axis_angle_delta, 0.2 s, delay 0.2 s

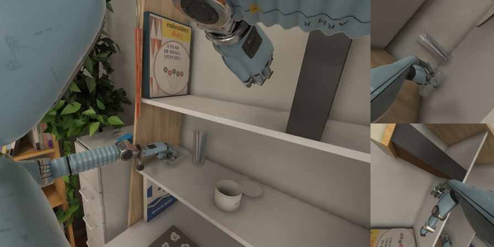R 461 11 523, 51 86 6, 79 -45 -42, 108, tips 16 23 126, 25 155 127, 7 155 127, -11 156 122, -28 156 103. L 624 388 32, 38 9 -92, -91 20 -36, 0, tips 19 -83 125, 25 -99 125, 5 -97 123, -11 -109 123, -27 -112 106. Camera 68 -189 478, 73 62 -29, 66 -75 6

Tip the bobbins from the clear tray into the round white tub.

right position: 0.0 0.0 0.0
left position: -1.1 -0.1 2.5; rotation: 0.11 0.98 0.14 7.1; thumb: 0.3 -1.9 -0.9; index: -0.2 1.1 -0.4; middle: 0.0 0.8 -0.3; ring: 0.0 0.0 0.0; little: 0.0 0.0 0.0
